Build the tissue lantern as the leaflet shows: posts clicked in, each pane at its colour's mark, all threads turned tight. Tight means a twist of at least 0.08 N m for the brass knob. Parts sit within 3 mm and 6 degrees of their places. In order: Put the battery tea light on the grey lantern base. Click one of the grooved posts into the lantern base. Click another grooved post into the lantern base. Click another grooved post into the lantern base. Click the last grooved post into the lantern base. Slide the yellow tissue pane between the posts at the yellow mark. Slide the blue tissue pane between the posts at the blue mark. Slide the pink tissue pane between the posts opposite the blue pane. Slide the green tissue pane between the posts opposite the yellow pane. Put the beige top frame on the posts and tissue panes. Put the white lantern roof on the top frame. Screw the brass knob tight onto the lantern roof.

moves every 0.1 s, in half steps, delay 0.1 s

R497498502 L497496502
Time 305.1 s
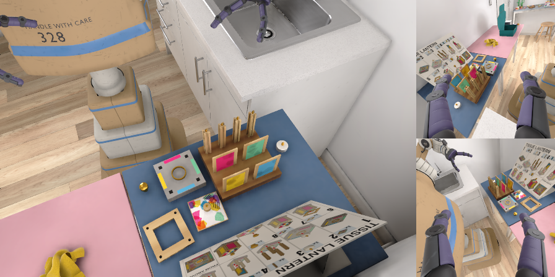C559 R393612373582556511497523403126t500426646i500574647e291603360 L513636416450540423420515559126t500575646i500426647e510626509

B504504500
B512514500
B522525499
B528533499
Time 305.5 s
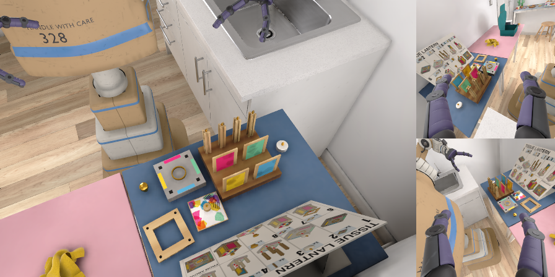C559 R396612371582556511497523403126t500426646i500574647e294603358 L516636414451540423420515559126t500575646i500426647e513626508

L511504495 B528532499
B522525499
B511513500
hold
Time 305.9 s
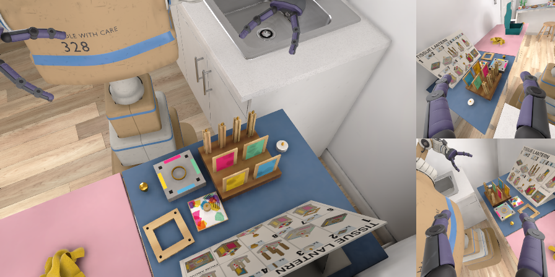C559 R414612362581557511497524403126t500426646i500574647e309603350 L534637404450540423421514559126t500575646i500426647e528626499

hold
hold
hold
hold
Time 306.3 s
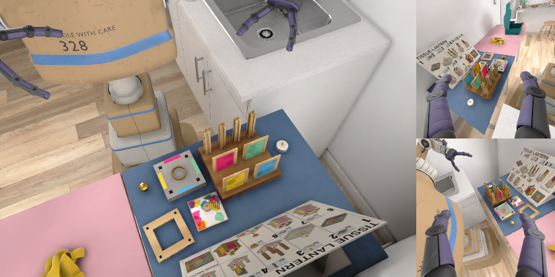C559 R411612364582556511497523403126t500426646i500574647e309603350 L531636406450540423421515559126t500575646i500426647e529626499

hold
hold
hold
hold
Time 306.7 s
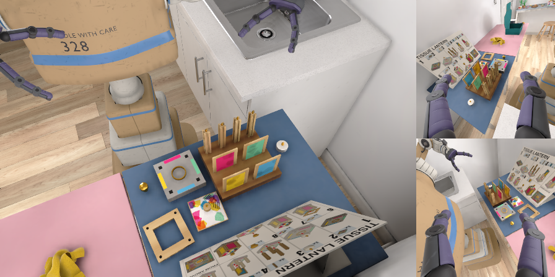C559 R412612363582556511497523403126t500426646i500574647e310603350 L532636405450540423421514559126t500575646i500426647e529626499

hold
L498498501499500498500
L501500497497504492500
L502504492494508483500
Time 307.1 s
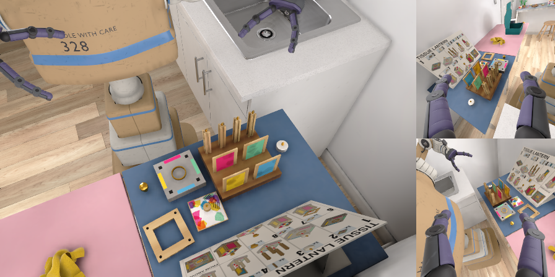C559 R412612363582557511497523403126t500426646i500574647e310603350 L532637405450540423421516559126t500575646i500426647e529626499

L505510485491512475500e516500485
L509514477487516465500e522500479
L510516472483520456500e525498476
L513522468481526448500e528494473
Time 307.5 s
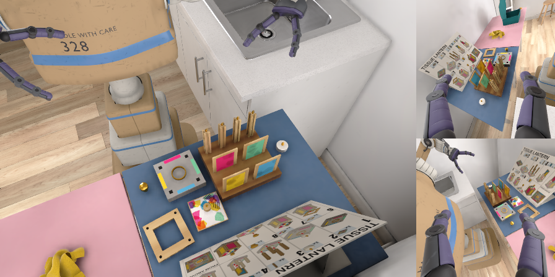C559 R412612363582556511497523403126t500426646i500574647e310603350 L534640401452545425433537565126t500575646i500426647e533626496

L514524467479530442500e533494469
L515528461478536436500e533494462
L516530459477542431500e536492456
L517534456478546426500e533490452
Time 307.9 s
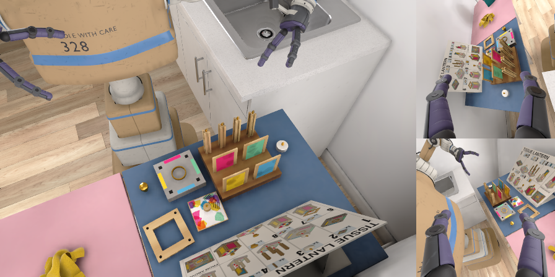C559 R412612363582556511497523403126t500426646i500574647e310603350 L538646393455554429474569568126t500575646i500426647e539624489

L515534457478552421500e537486450
L514534460478554421500e532488453
L514534460480558422500e528488448
L514532460482560424500e528484448
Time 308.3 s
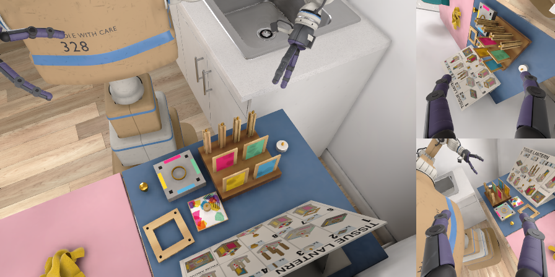C559 R412612363582556511497523403126t500426646i500574647e310603350 L542655383462566435542574552126t500575646i500426647e547622479

L515528464485560429500e526486448
L513526468489560431500e521486448
L512522471490556437500e517486453
L511520474494554442500
